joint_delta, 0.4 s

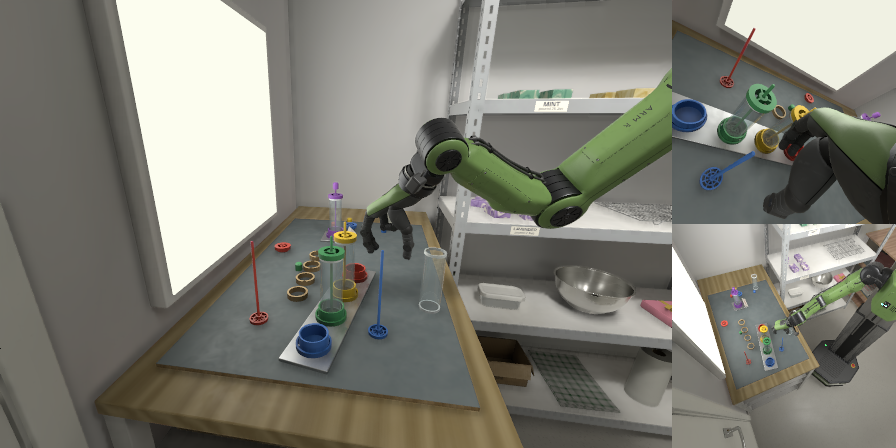R joints 17 31 102 -104 48, 486 -409 172, -16 -1 -99, 55 -83 -8, 62, tips 15 8 124, 24 85 125, 6 85 126, -10 40 66. Torso joints 819. Base. Camera 729 102 412, -24 -92 -32, -97 26 0

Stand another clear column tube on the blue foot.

R501500499499498500t500500500i500500500m500500500r500500499 B482500491
